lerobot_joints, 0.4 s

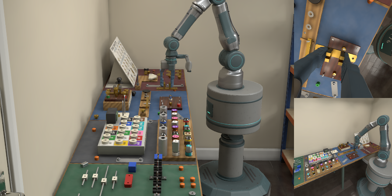R joints -11 12 128 -1 39 -72, 420 71 863, 1 -1 -100, -99 10 -1, 41. Torso joints 63. Base. Camera 842 2542 1626, -11 -94 -32, -99 12 -1
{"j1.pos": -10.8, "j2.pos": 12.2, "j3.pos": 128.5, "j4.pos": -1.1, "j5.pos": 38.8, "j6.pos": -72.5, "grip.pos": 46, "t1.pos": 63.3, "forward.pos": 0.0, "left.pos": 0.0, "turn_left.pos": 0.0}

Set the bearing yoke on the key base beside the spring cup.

{"j1.pos": -20.8, "j2.pos": 16.1, "j3.pos": 127.8, "j4.pos": -0.2, "j5.pos": 35.9, "j6.pos": -60.2, "grip.pos": 35, "t1.pos": 63.3, "forward.pos": 0.0, "left.pos": -0.1, "turn_left.pos": 0.0}
